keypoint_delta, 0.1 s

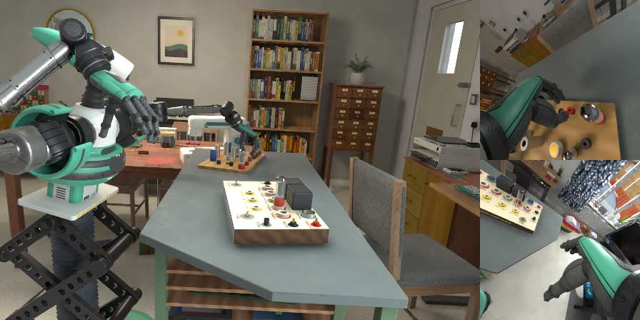R -233 143 754, 1 100 0, 99 -1 -15, 96, tips 15 -12 123, 21 106 124, 4 106 125, -13 107 122, -28 104 102. L 55 356 1586, 0 100 -1, -96 -1 -28, 24, tips 15 -28 125, 23 -66 126, 6 -66 125, -10 -40 66, -22 -39 60. Base. Camera 433, 1 24 97, 100 -5 0

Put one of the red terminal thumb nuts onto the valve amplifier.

R500500500 L499519502497501499506501501t500500500i500500500m500500500r500500500l500500500
